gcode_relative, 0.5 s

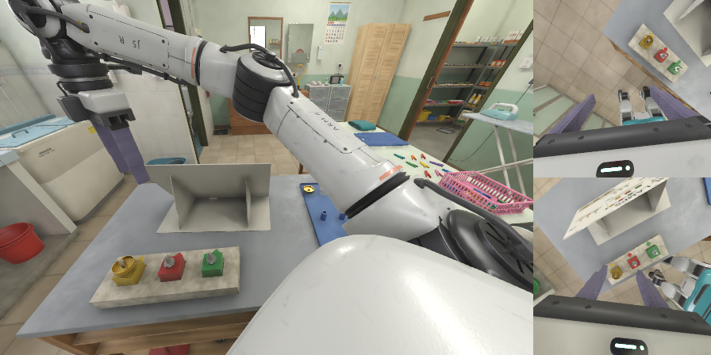R 563 -145 327, 1 0 -100, -100 -8 -1, 68. L 426 112 392, 0 0 -100, 0 -100 0, 128. Base. Head -52 34. Camera 125 -69 538, 51 -65 -57, -78 -62 0

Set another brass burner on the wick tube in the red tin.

T1 G91 G1 X-11.7 Y-118.0 Z-12.5 A0.1 B0.2 C-8.5 S67.8
